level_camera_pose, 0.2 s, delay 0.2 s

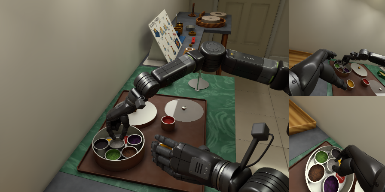R -104 594 649, -2 98 -19, -100 -1 2, 4, tips 15 33 124, 16 61 125, 6 44 74, -10 40 66, -21 39 59. L 84 416 422, -9 50 86, 97 24 -4, 96, tips 15 12 123, 21 -106 124, 4 -106 125, -13 -107 122, -28 -104 102. Camera 676, -1 54 84, 100 1 0
R474648412498598481400499502004t500500500i500500500m500500500r500500500l500500500 L521604356491550586597524496096t500500500i500500500m500500500r500500500l500500500

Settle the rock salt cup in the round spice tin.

R472650412502598483401499488004r500501500 L521604355491550586597524496096
